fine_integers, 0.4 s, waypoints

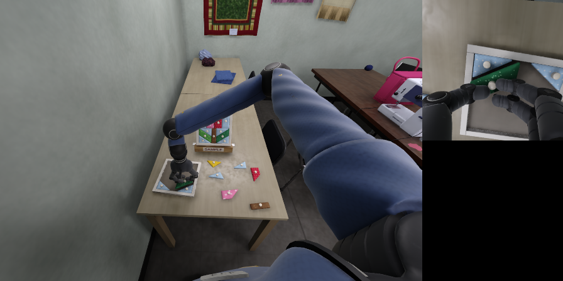R 640 -31 45, 0 0 -100, 33 94 0, 5, tips 0 -16 159, 15 14 160, -15 10 159. Base. Head -17 43. Camera 137 -29 809, 69 -21 -69, -30 -96 0
64033,-3088,4508,5213,30977,-57,533,0,-1589,15861,1517,1419,15991,-1517,970,15944,0,0,0,-3007,7570

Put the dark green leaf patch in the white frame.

64129,-3135,3372,4944,31033,-43,302,0,-1445,15796,1517,1210,15915,-1517,980,15938,2,-4,0,-3007,7570
